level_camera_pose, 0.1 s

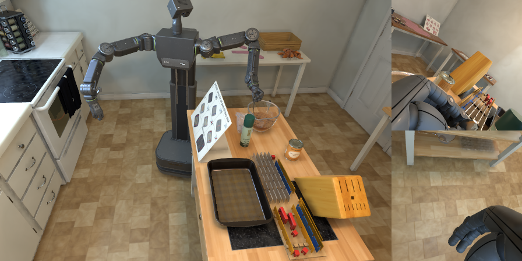R -600 944 1255, -38 85 36, 64 52 -57, 30, tips 13 18 105, 20 60 105, 5 61 105, -8 34 55, -18 33 50. L 378 793 1251, -52 20 -83, -85 -3 52, 0, tips 9 -35 102, 20 -40 105, 5 -45 106, -9 -36 47, -18 -36 43. Base. Camera 1894, 2 64 77, 100 -3 0
R350736564462585536564552443030t500500500i500500500m500500500r500500500l500500500 L595698563448520417415497552000t500500500i500500500m500500500r500500500l500500500 B500500500

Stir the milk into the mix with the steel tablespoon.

Rm500499501 L593698551447520417415497553000t507469480i493522485m499518487
